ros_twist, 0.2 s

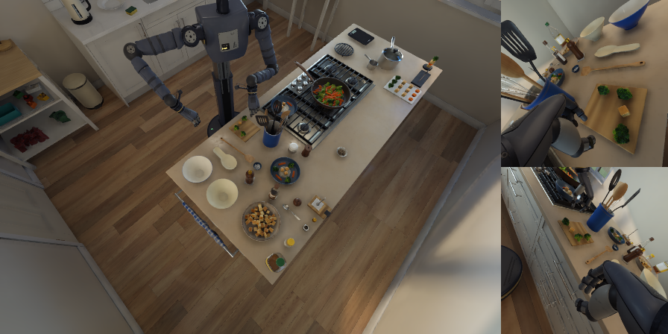R 369 -366 1029, 0 0 -100, 57 82 0, 16, tips 15 31 124, 21 62 125, 4 63 125, -13 63 122, -27 65 109. L 436 27 1019, 0 0 -100, -97 25 0, 17, tips 15 -24 124, 15 -70 125, 6 -44 74, -9 -40 66, -22 -39 60. Base. Camera 1322 -398 2210, -38 19 -91, 39 92 3

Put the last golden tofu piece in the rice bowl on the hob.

right_twist: {linear: {x: 0.000, y: 0.000, z: 0.000}, angular: {x: 0.00, y: 0.00, z: 0.00}}
right_gripper: {position: 0.016}
right_thumb: {thumb_x: 0.000, thumb_y: 0.000, thumb_z: 0.000}
right_index: {index_x: 0.000, index_y: 0.000, index_z: 0.000}
right_middle: {middle_x: 0.000, middle_y: 0.000, middle_z: 0.000}
right_ring: {ring_x: 0.000, ring_y: 0.000, ring_z: 0.000}
right_little: {little_x: 0.000, little_y: 0.000, little_z: 0.000}
left_twist: {linear: {x: -0.008, y: -0.228, z: -0.065}, angular: {x: 0.00, y: 0.01, z: -0.50}}
left_gripper: {position: 0.017}
left_thumb: {thumb_x: 0.000, thumb_y: 0.000, thumb_z: 0.000}
left_index: {index_x: 0.000, index_y: 0.000, index_z: 0.000}
left_middle: {middle_x: 0.000, middle_y: 0.000, middle_z: 0.000}
left_ring: {ring_x: 0.000, ring_y: 0.000, ring_z: 0.000}
left_little: {little_x: 0.000, little_y: 0.000, little_z: 0.000}
cmd_vel: {linear: {x: 0.000, y: 0.000}, angular: {z: 0.00}}
